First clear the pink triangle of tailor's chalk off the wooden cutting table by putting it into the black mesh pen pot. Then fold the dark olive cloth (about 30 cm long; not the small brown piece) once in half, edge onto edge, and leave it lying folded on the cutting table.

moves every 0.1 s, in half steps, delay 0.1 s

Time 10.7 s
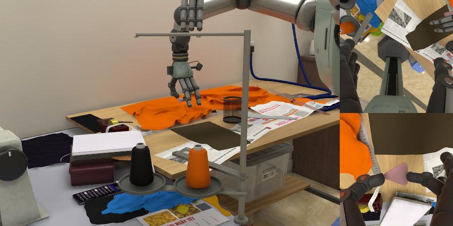C516 R512599630501600497557497418033t500473629i523577645m500523631r477580645e572505663 L517524566501600500516500599126t500576645i523426647m500426647r477426647e571454508

R591498559
R592500561500502498500
R590498563502502500500
R590498561502502500500
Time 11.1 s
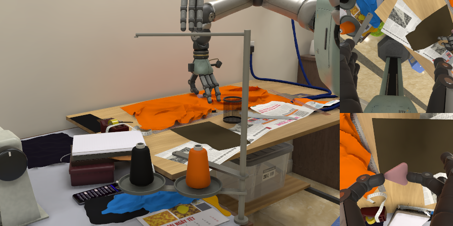C516 R532599644501600498556498417033t500473629i523577645m500523631r477580645e590503678 L517524566501600500516500599126t500576645i523426647m500426647r477426647e571454508

R590500561
R590500561502502500500
R587502559
R576506551502502498500
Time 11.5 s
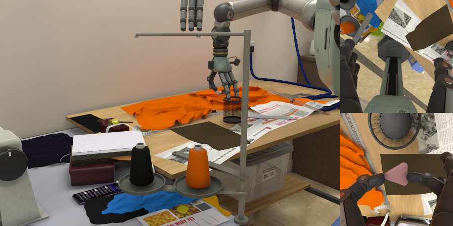C516 R551600657500600498555499417033t500473629i523577645m500523631r477580645e612509690 L517524566501600500516500599126t500576645i523426647m500426647r477426647e571454508

R563512541502502498500
R541516528502502500500
R524518514
R511510506
